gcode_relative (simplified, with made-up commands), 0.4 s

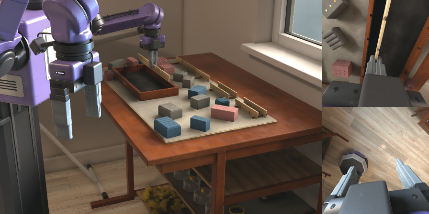R 476 -489 319, 0 0 -100, 0 -100 0, 94. L 168 580 90, 0 1 -100, -71 -71 -1, 3. Base. Camera 929 -1200 679, -35 86 -37, 93 38 -1

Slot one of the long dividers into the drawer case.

T2 G91 G1 X-2.2 Y-4.9 Z-3.7 A0.0 B0.0 C0.0 S0.1
